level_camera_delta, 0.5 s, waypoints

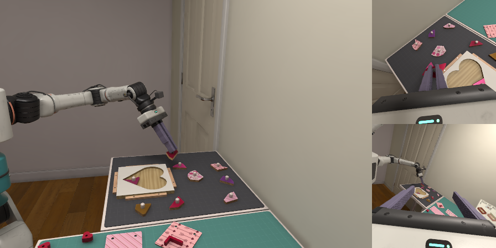R -467 116 334, 73 7 68, 67 -27 -69, 128. L -41 351 857, 55 80 -23, -38 1 -92, 10. Base. Camera 435, 1 28 96, 100 -3 0

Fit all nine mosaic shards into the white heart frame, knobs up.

R500500500 L432505389500446500490
